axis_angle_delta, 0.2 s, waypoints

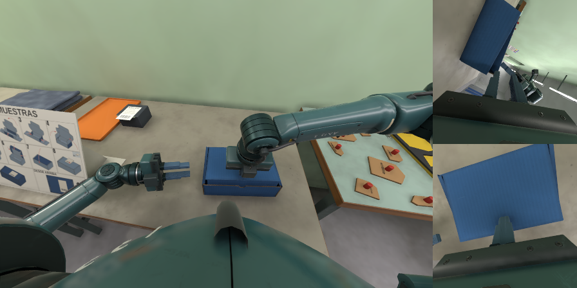R 363 -59 114, 24 0 -97, 1 -100 0, 0. L 356 118 116, 23 -97 -8, 31 -1 95, 23. Base. Head 4 46. Camera 106 5 497, 70 5 -72, 7 -100 0

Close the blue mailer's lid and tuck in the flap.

right position: 0.2 0.0 -0.2; rotation: 0.03 1.00 0.00 0.5; gripper: 0.4
left position: 0.2 0.0 -0.1; rotation: -0.10 1.00 0.01 0.3
base: 0.0 0.0 0.0
